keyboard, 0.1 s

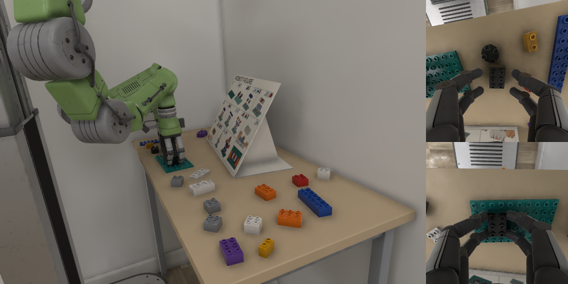R -162 337 891, 0 100 2, -42 -1 91, 25, tips 19 -20 145, 18 21 145, -18 20 145, -18 -20 145. L -213 321 1067, 0 100 0, -21 0 98, 48, tips 18 32 147, 18 -32 147, -18 -32 147, -18 32 147. Base. Camera 363, -2 31 95, 100 8 0

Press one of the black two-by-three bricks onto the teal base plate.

R> x1 thumb 0 -2 0 index 0 2 0 middle 0 2 0 ring 0 -2 0 L> f5 x9 thumb 0 -1 0
